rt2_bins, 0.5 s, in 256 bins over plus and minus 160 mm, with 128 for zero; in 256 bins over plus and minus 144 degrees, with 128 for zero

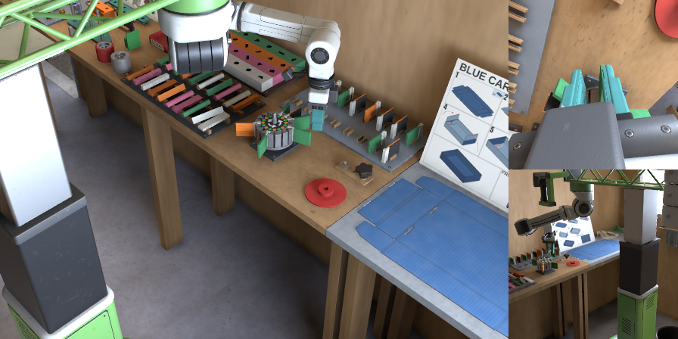R 700 -25 99, 0 0 -100, -83 -55 0, 24. Base. Camera -414 -911 1161, 53 54 -65, 70 -71 -1

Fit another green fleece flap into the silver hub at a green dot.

0 195 60 121 128 128 165 190 128 128 128
